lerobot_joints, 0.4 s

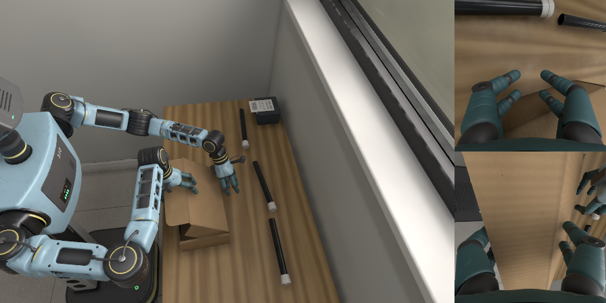R joints 87 19 -87 105 -106 90 -98, 445 5 942, 23 2 -97, 97 6 23, 100, tips 19 -59 131, 19 58 131, -19 58 131, -19 -58 131. L joints 55 13 -47 58 58 -69 116, 643 59 833, 27 -40 -87, -8 -91 40, 30, tips 19 23 131, 19 -23 131, -19 -23 131, -19 23 131. Torso joints 670. Base. Camera 554 -543 1879, 7 60 -80, 99 -12 0
{"right_j1.pos": 86.7, "right_j2.pos": 19.2, "right_j3.pos": -87.0, "right_j4.pos": 104.7, "right_j5.pos": -105.8, "right_j6.pos": 90.5, "right_j7.pos": -98.4, "right_grip.pos": 90, "right_thumb_x.pos": 18.6, "right_thumb_y.pos": -58.5, "right_thumb_z.pos": 130.9, "right_index_x.pos": 18.6, "right_index_y.pos": 58.0, "right_index_z.pos": 130.9, "right_middle_x.pos": -18.6, "right_middle_y.pos": 58.0, "right_middle_z.pos": 131.2, "right_ring_x.pos": -18.6, "right_ring_y.pos": -58.5, "right_ring_z.pos": 130.9, "left_j1.pos": 55.2, "left_j2.pos": 13.1, "left_j3.pos": -47.4, "left_j4.pos": 57.6, "left_j5.pos": 57.6, "left_j6.pos": -69.2, "left_j7.pos": 115.7, "left_grip.pos": 26, "left_thumb_x.pos": 18.5, "left_thumb_y.pos": 23.2, "left_thumb_z.pos": 131.3, "left_index_x.pos": 18.6, "left_index_y.pos": -22.6, "left_index_z.pos": 131.0, "left_middle_x.pos": -18.6, "left_middle_y.pos": -23.1, "left_middle_z.pos": 131.0, "left_ring_x.pos": -18.6, "left_ring_y.pos": 22.9, "left_ring_z.pos": 131.4, "t1.pos": 670.5, "forward.pos": 0.0, "left.pos": 0.0, "turn_left.pos": 0.0}

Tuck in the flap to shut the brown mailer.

{"right_j1.pos": 88.5, "right_j2.pos": 18.2, "right_j3.pos": -84.1, "right_j4.pos": 103.1, "right_j5.pos": -99.6, "right_j6.pos": 94.4, "right_j7.pos": -99.9, "right_grip.pos": 90, "right_thumb_x.pos": 18.6, "right_thumb_y.pos": -58.2, "right_thumb_z.pos": 131.4, "right_index_x.pos": 18.6, "right_index_y.pos": 57.6, "right_index_z.pos": 131.3, "right_middle_x.pos": -18.6, "right_middle_y.pos": 58.2, "right_middle_z.pos": 131.1, "right_ring_x.pos": -18.6, "right_ring_y.pos": -59.3, "right_ring_z.pos": 130.8, "left_j1.pos": 53.9, "left_j2.pos": 14.2, "left_j3.pos": -47.3, "left_j4.pos": 61.0, "left_j5.pos": 57.1, "left_j6.pos": -69.6, "left_j7.pos": 118.0, "left_grip.pos": 27, "left_thumb_x.pos": 18.5, "left_thumb_y.pos": 23.7, "left_thumb_z.pos": 130.8, "left_index_x.pos": 18.6, "left_index_y.pos": -23.6, "left_index_z.pos": 130.9, "left_middle_x.pos": -18.6, "left_middle_y.pos": -22.9, "left_middle_z.pos": 131.1, "left_ring_x.pos": -18.6, "left_ring_y.pos": 22.8, "left_ring_z.pos": 131.5, "t1.pos": 670.5, "forward.pos": 0.2, "left.pos": 0.2, "turn_left.pos": 0.0}
